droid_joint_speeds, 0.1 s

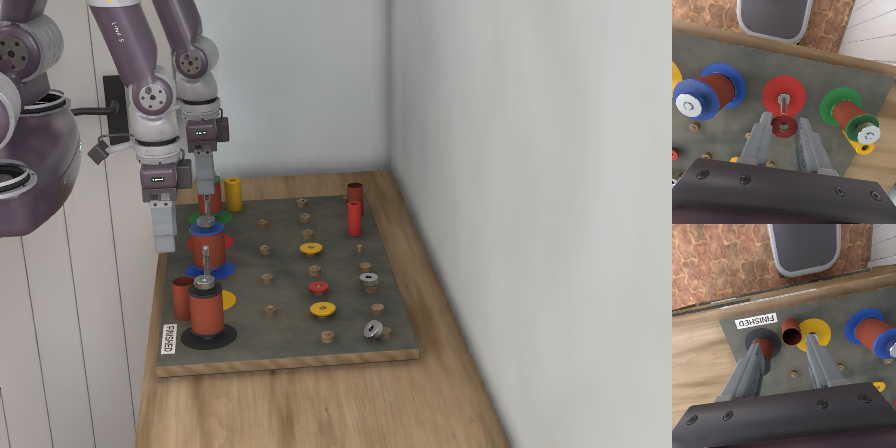R joints -4 -2 41 123 0 18 4, 300 -172 162, 0 0 -100, 0 100 0, 52. L joints -15 13 37 111 0 19 15, 353 113 134, 0 0 -100, 0 100 0, 31. Torso joints 800. Base. Camera 428 -1650 798, 8 92 -39, 100 -10 -2

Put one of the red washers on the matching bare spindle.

[0.00, 0.00, 0.00, 0.00, 0.00, 0.00, 0.00, 0.45, -0.02, 0.05, 0.03, -0.03, 0.00, -0.05, 0.02, 0.73, 0.000, 0.000, 0.000, 0.00]
